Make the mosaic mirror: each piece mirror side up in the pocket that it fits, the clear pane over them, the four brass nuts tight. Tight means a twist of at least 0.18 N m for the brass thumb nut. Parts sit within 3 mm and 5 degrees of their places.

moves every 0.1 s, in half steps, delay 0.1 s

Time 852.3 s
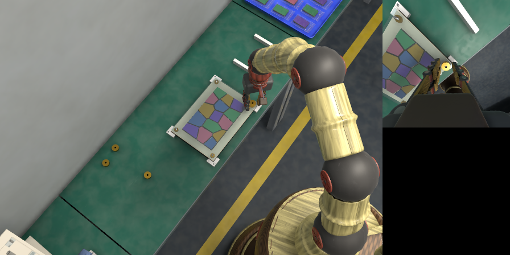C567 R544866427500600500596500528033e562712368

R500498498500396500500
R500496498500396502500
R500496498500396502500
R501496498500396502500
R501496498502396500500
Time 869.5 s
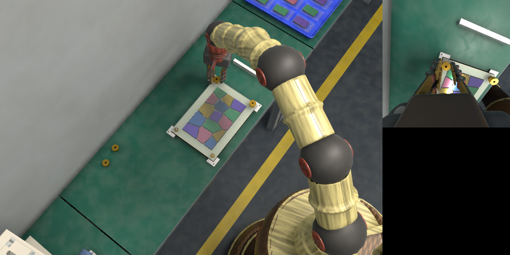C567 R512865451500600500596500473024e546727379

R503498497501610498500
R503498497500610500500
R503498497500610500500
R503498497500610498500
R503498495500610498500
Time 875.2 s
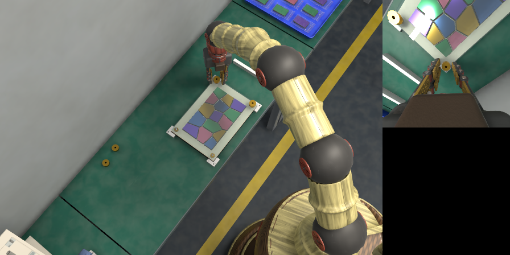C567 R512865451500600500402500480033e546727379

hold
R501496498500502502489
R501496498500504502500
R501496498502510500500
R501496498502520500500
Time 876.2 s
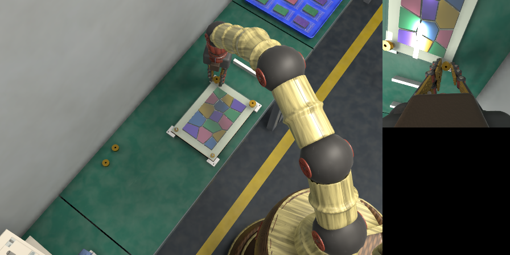C567 R512865451500600500406500535024e546727378

R502496500500604498500
R502496500500604500500
R502496500502606500500
R504496499501606498500
R504496499500606500500
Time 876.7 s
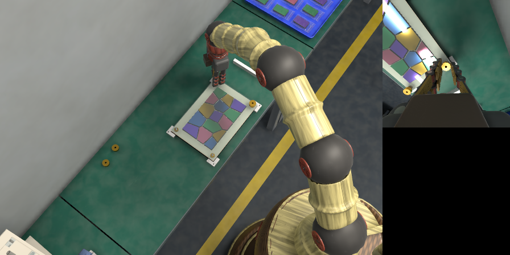C567 R512865452500600500477500597024e546727379

R504496499500606500500
R504496499500604500500
R503496497500604498500
R503496497500606498500
R503496497500606498500
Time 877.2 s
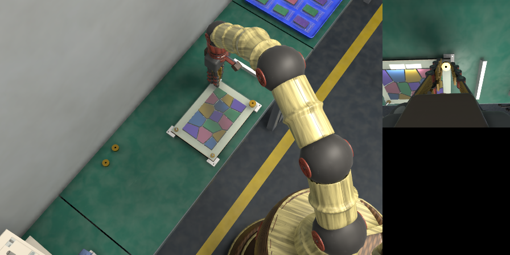C567 R512865452500600500568500573024e546727379

R503496497502606500500
R503496497502604500500
R503496497500604498500
R503496497500606498500
R503496497500606498500
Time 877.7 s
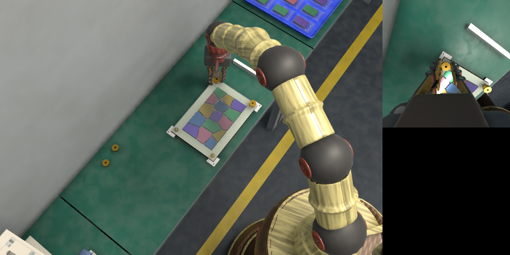C567 R512865451500600500599500484024e546727379

R503496497502606500500
R503496495501606498500
R501496496500604498500
R501496496500604500500
R501496498500606500500
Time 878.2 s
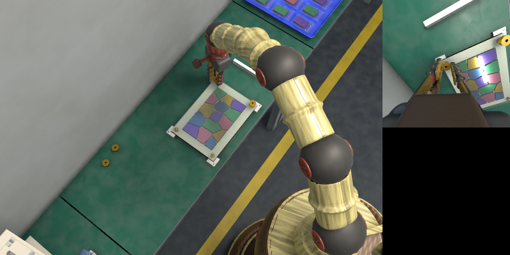C567 R512865451500600500550500413024e546727378

R501496498500606500500
R501496498500606498500
R501496498500606498500
R501496498500604500500
R501496498500598500500
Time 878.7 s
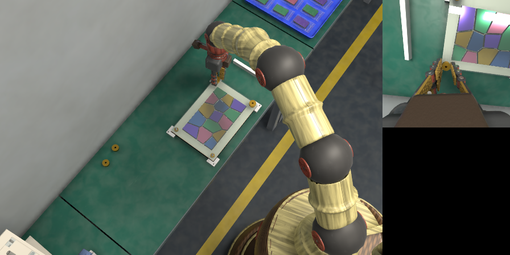C567 R512866451500600500447500415024e546727379

R501496498500562500500
R501496498500522500500
hold
hold
R501496498500496500510
R501496498500490500509
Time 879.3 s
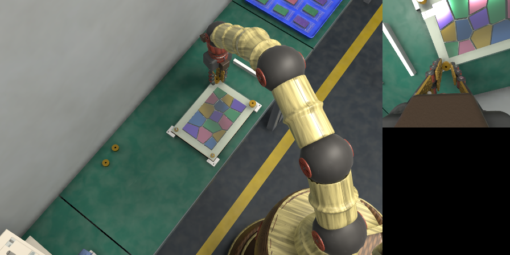C567 R512866451499600500420499441024e546727379

R501496498500480500500
R501496498500464500500
R501496498500434500500
R501496498500406500500
R501494496500394500500
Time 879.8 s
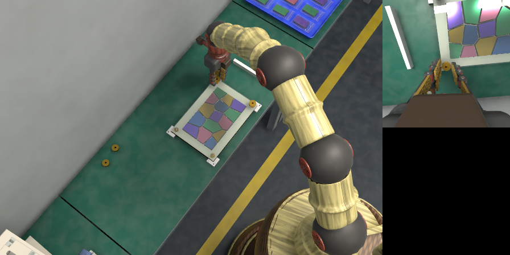C567 R512866451500600500441500419032e546727379

R501494496500392502500
R501496498500392502500
R503498497500392502500
R501496498500390500500
R501496498500390500500
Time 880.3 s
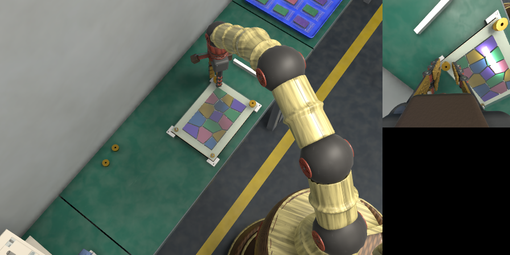C567 R512865451500600500527500404033e546727378

R502496500500392500500
R502496500500392502500
R502496500500392502500
R501496498500392500500
R501496498500392500500
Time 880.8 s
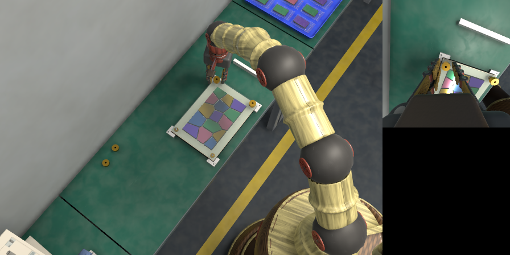C567 R512865452500600500598500482033e546727379

R500496498500392500500
R501496498500392500500
R501496498500392502500
R500496498500392502500
R500496498500392500500
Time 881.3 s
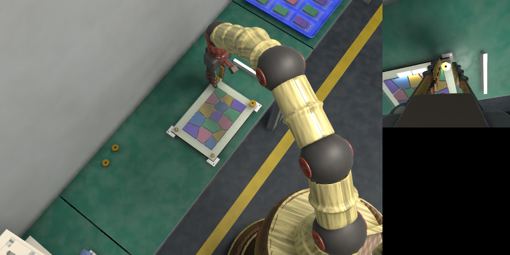C567 R512866452500600500567500574033e546727379

R500496498500390500500
R500496498500390502500
R501496498500392502500
R501494498500392500500
R500494498500392500500
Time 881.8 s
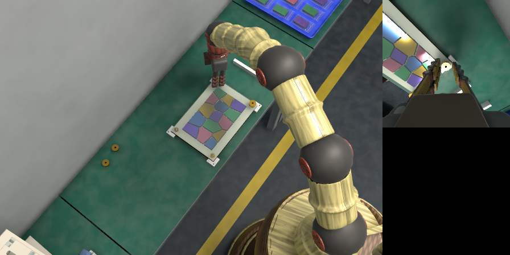C567 R512866452500600500472500596033e546728379

R500496498500392502500
R501498496500392502500
R501496496500392502500
R501494496500392502500
R501496498500398500500
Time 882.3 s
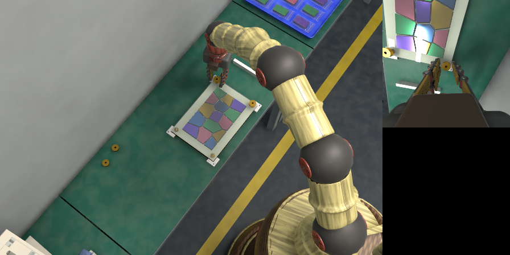C567 R512866451500600500404500527033e546728379

R501496498502436500500
hold
hold
R501498496500500500500
hold
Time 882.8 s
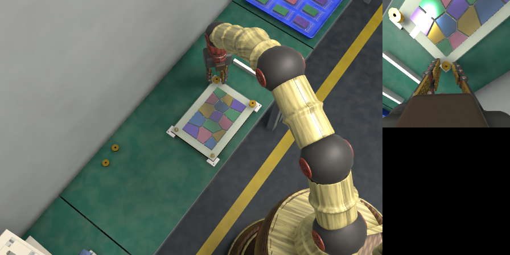C567 R512865452500600500402500479033e546727378

R501496498500500500489
R501496498500502500500
R501496498500506500500
R501496498500510500500
R500494498500518500500
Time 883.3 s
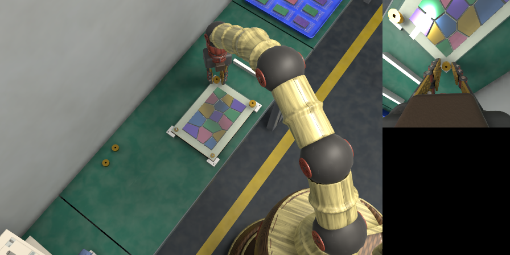C567 R512866451500600500402500481027e546727378

R501494498500540500496
R502494500500562500500
R502494500500582500500
R502494500502598500500
R502494500502604500500
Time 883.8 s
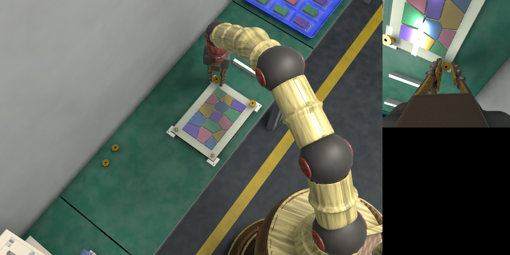C567 R512866451500600499403500526024e546728379

R502496500500604500500
R502496500500606500500
R502494500500606498500
R504494499500604498500
R504494499501604498500
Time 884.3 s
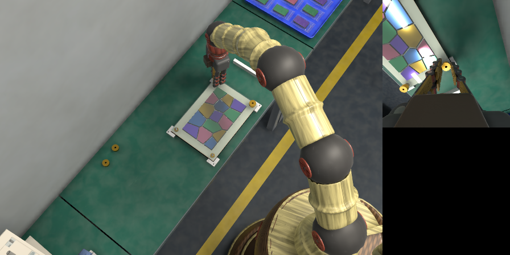C567 R512866451500600500468500595024e546728379

R504494499502606500500
R504494499500606500500
R504496499500604500500
R503496497500604498500
R503496497500606498500
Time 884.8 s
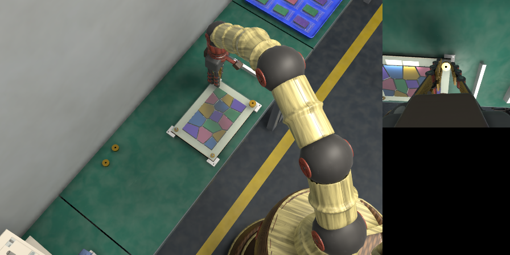C567 R512866452499600500560500580024e546727379

R503496497500606498500
R503496497502604500500
R503496497502604500500
R503496497500606498500
R503496497500606498500
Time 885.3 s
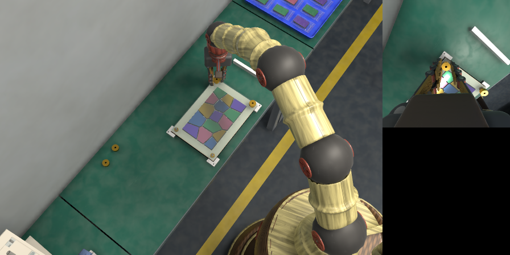C567 R512866451499600500600501494024e546727379

R503496495500604498500
R503496495500604498500
R503496495500606498500
R501496496500606498500
R501496496501604498500
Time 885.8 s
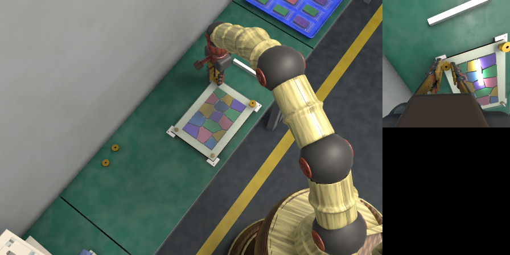C567 R512866451500600500550500413024e546727379

R501496496501604498500
R501496498500606500500
R501496498500606500500
R501496498500604500500
R501496498500598500500
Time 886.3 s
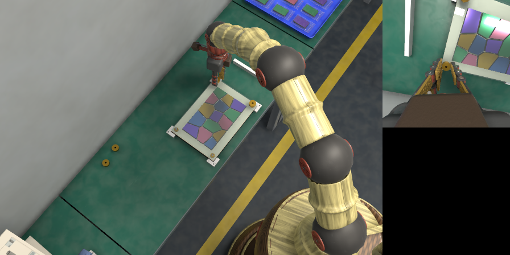C567 R512866451500600500456500410024e546727379

R501496498500562500500
R501496498500522500500
hold
hold
R501496498500496500510
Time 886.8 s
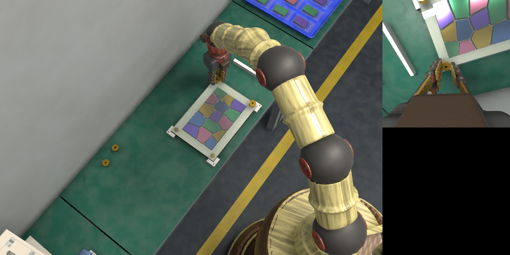C567 R512866451500600500420500440024e546727379

R501496498500490500509
R501496498500480500500
R501496498500464500500
R501494498500434500500
R501494496500406500500
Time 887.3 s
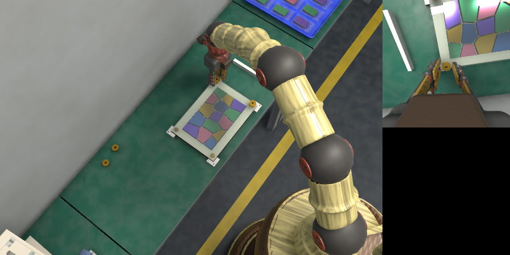C567 R512866451500600500430500428033e546728379

R501496496500394502500
R501496498500392502500
R501496498500392500500
R501496498500392500500
R501498498500392500500
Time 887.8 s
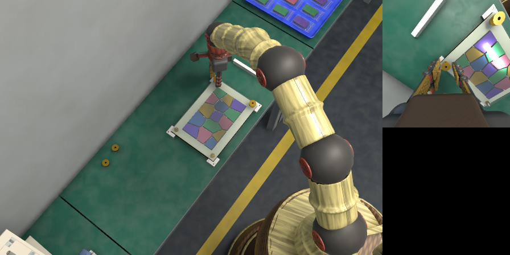C567 R512866451500600500528500404033e546727378

R502496500500392502500
R501496498500392502500
R503496497500392500500
R501496498500392500500
R500496500500392500500
